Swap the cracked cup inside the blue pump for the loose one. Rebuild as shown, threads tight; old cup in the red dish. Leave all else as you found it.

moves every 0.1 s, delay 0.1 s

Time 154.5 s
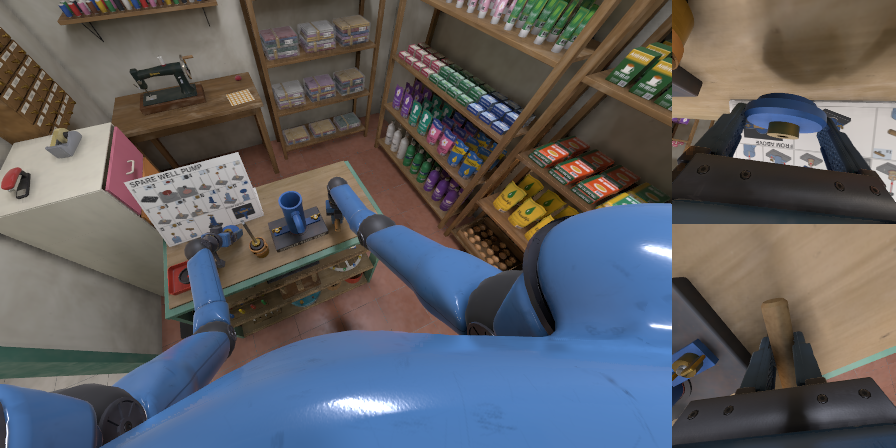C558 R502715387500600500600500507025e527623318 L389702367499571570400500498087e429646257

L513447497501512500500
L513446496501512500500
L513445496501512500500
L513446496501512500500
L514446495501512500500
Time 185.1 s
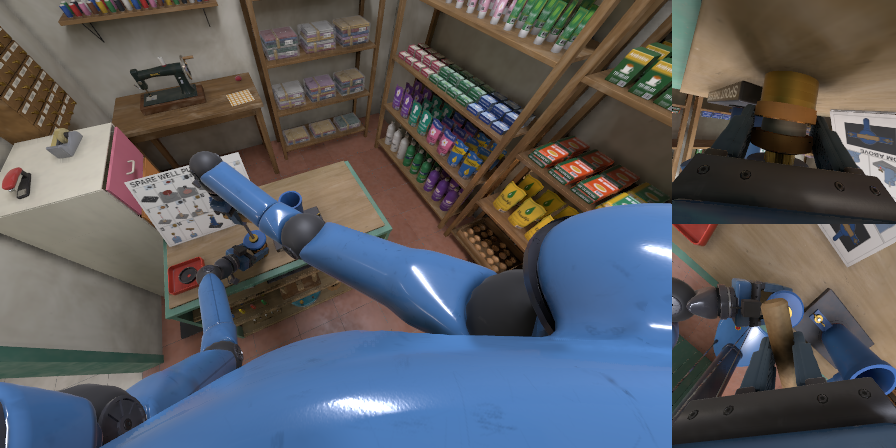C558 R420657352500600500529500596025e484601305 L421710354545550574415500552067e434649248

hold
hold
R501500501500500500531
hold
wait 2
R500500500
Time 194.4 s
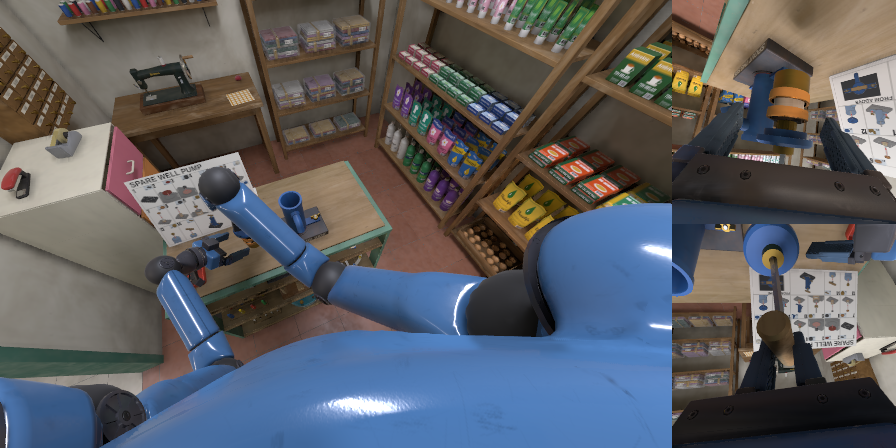C558 R419627353460577549423500436025e499628288 L415672338545562564419499558094e438651239

R504440502501497501500 L505449501496503503500
R511443506501496501500 L505451501496503503500
R520449511501496501500 L505454500496503502500
R531460519 L505464500497502502500
R539470525502498501500 L505477500
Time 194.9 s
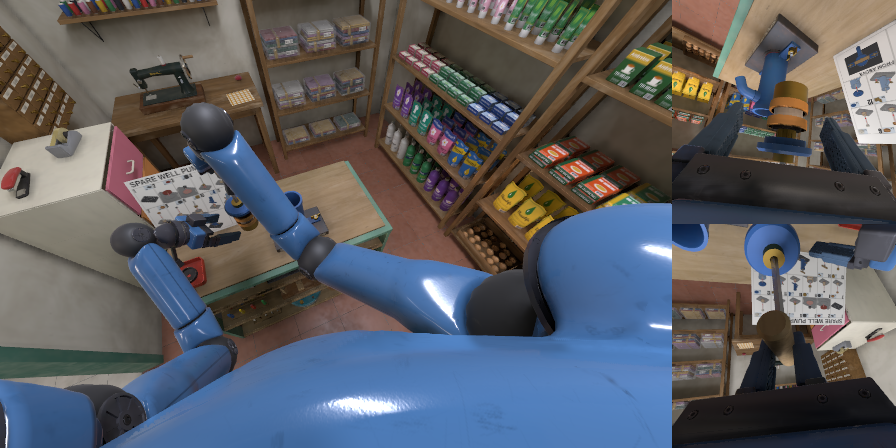C558 R425599358457578546427500431025e492616298 L417646339544570556421500562094e431648250

R544482529 L503489499
R545490529501499501500 L502496499500501500500
R544494528
R540494525500499500500
R532495519501499500500
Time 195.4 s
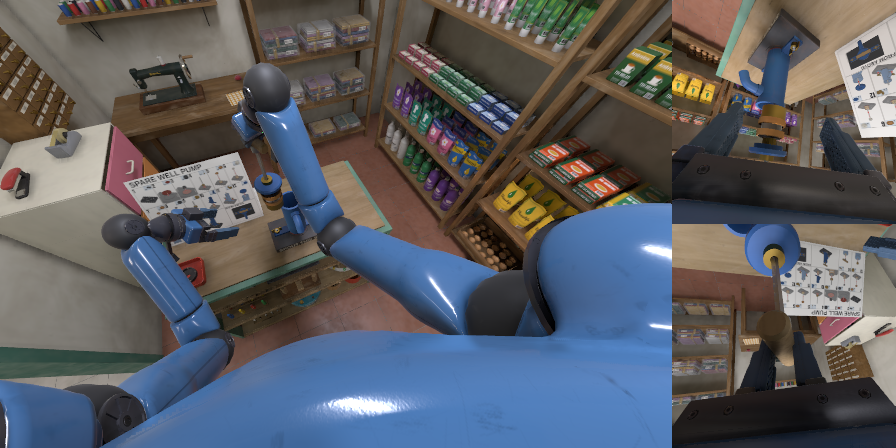C558 R447594374455577545429500430025e502614311 L418642339544571555422500563094e429647253

R523497512
R513500505
R506502500
R501500497
R501497497
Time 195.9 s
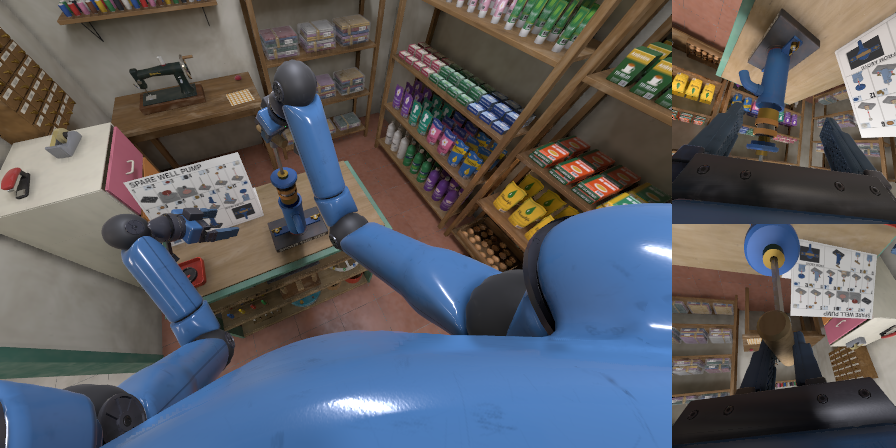C558 R456597380455577545430500429025e509616315 L418642339544571555422500563094e429647253

hold
hold
L501499498
hold
R501494496 L501498497
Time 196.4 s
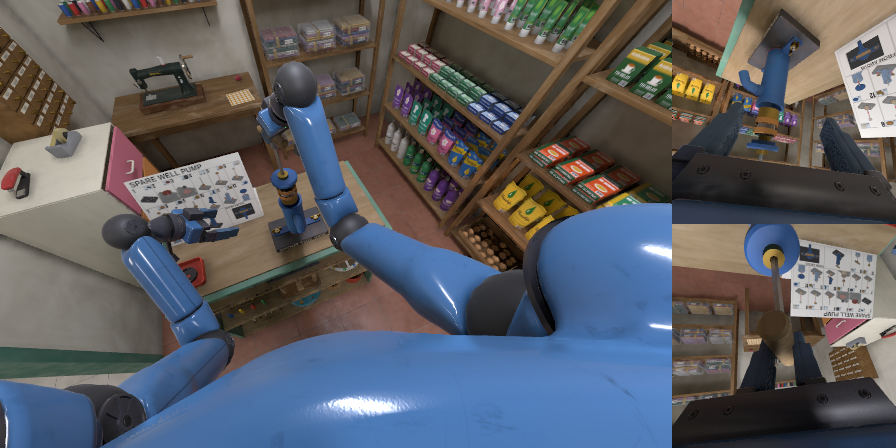C558 R456597381455577545429500429025e509616315 L418642339544571555422500563094e429647253

R501493495 L501498496
L501498496
R502494496
hold
hold
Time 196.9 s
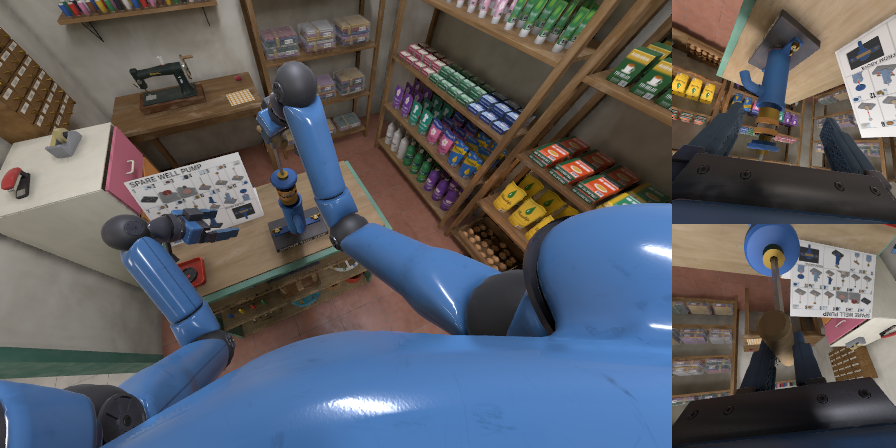C558 R456597380455577545429500429025e509616315 L418642339544571555422500563094e429647253

hold
R501495497501500501500
hold
R501494496502500500500
R502494496
R502499497
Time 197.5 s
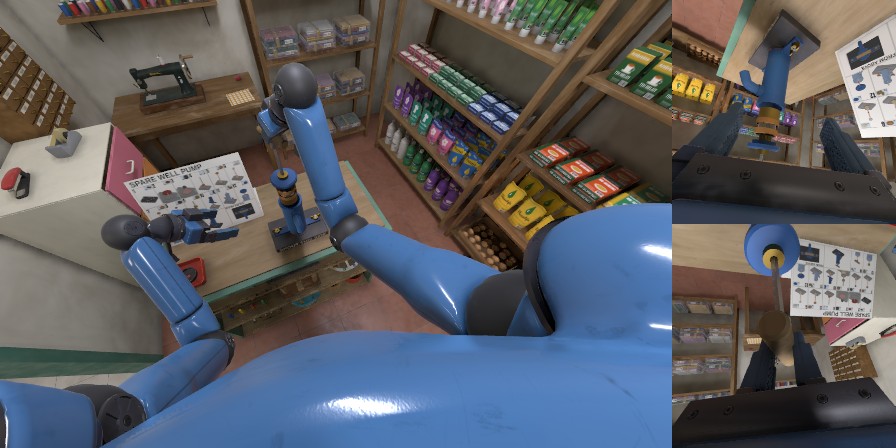C558 R456597380455577546429501429025e509617314 L418642339544571555422500563094e429647253

R501505497
R501508497
R502509497
R502510497
R502510497
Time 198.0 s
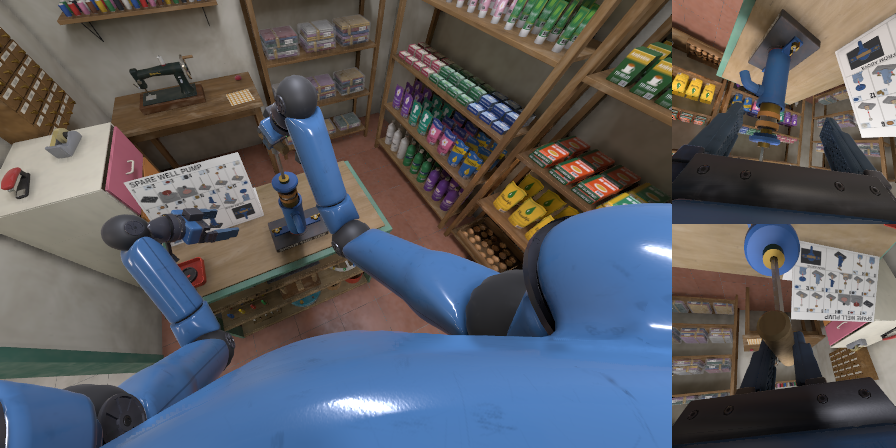C558 R456602380455576546429501429025e511620312 L418642339544571555422500563094e429647253

R501510497
R501509497
R502508497
R502506497
hold
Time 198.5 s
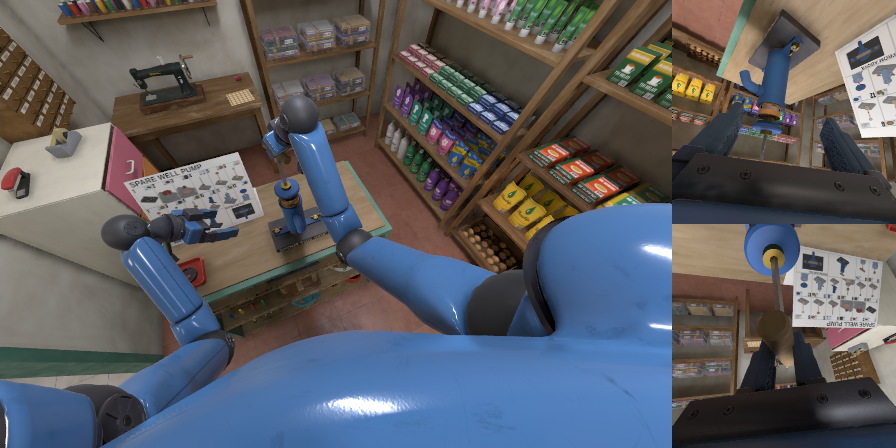C558 R456611380455576546429501429025e513625308 L418642339544571555422500563094e429647253

R501496497
hold
hold
hold
R501500496501496501500
R501506496501492501500
